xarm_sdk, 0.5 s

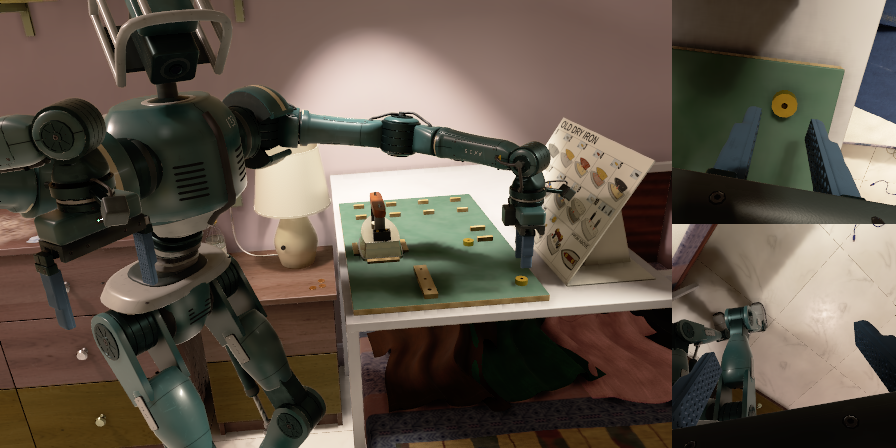R 307 -370 275, 0 0 -100, 0 -100 0, 110. L 609 360 76, 0 0 -100, 50 -87 0, 38. Base. Camera 901 -714 603, -53 76 -38, 83 56 -6
right.set_servo_cartesian([307.1, -369.7, 275.2, 180.0, 0.0, 0.0])
right.set_gripper_position(850)
left.set_servo_cartesian([609.3, 359.6, 76.1, 180.0, -0.2, 29.9])
left.set_gripper_position(293)
base.move(0.0, 0.0, 0.0)

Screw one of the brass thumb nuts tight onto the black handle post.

right.set_servo_cartesian([307.1, -369.7, 275.2, 179.9, 0.0, 0.0])
left.set_servo_cartesian([609.3, 358.9, 63.9, 180.0, -0.2, 46.1])
